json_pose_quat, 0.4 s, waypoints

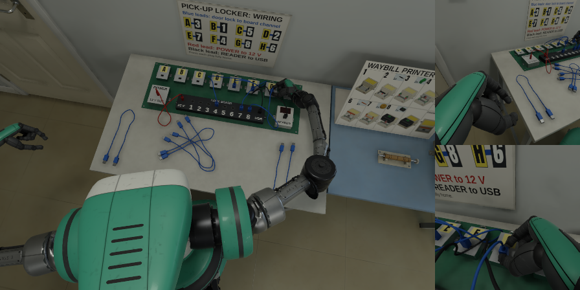R 608 -492 42, 24 60 -76, 94 -33 4, 0, tips 17 36 124, 16 57 126, 6 45 63, -10 43 56, -22 42 51. L 423 432 215, -19 -58 -79, -92 38 -6, 9, tips 15 -29 124, 15 -64 126, 7 -43 74, -10 -40 66, -21 -39 59. Base. Camera 43 -156 1061, 32 -4 -95, -14 -99 0
{"right": {"position": [0.608, -0.492, 0.042], "rotation": [0.185, -0.761, -0.550, -0.289], "gripper": 0.000, "thumb": [0.017, 0.036, 0.124], "index": [0.016, 0.057, 0.126], "middle": [0.006, 0.045, 0.063], "ring": [-0.010, 0.043, 0.056], "little": [-0.022, 0.042, 0.051]}, "left": {"position": [0.423, 0.432, 0.215], "rotation": [0.250, 0.520, -0.792, 0.200], "gripper": 0.009, "thumb": [0.015, -0.029, 0.124], "index": [0.015, -0.064, 0.126], "middle": [0.007, -0.043, 0.074], "ring": [-0.010, -0.040, 0.066], "little": [-0.021, -0.039, 0.059]}, "base": [0.000, 0.000, 0.000]}

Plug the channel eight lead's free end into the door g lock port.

{"right": {"position": [0.605, -0.492, 0.032], "rotation": [0.189, -0.763, -0.552, -0.281], "thumb": [0.020, 0.067, 0.109], "index": [0.023, 0.023, 0.108]}, "left": {"position": [0.424, 0.431, 0.215], "rotation": [0.251, 0.520, -0.792, 0.199], "index": [0.016, -0.064, 0.126]}}
